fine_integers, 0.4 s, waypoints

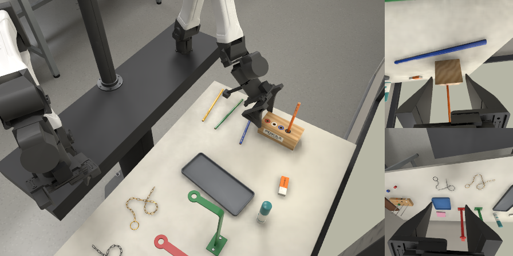R 233 -391 200, 37 -14 -92, 25 97 -5, 75. L 464 182 48, 77 -2 -64, 3 100 1, 75. Camera 636 -504 829, -34 52 -78, 83 56 1
23252,-39128,19989,3264,27259,-1420,7500,46405,18224,4816,425,22696,-75,7500

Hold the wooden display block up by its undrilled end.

23266,-39119,19988,3259,27260,-1419,7500,50114,18044,3287,358,22640,-80,7500
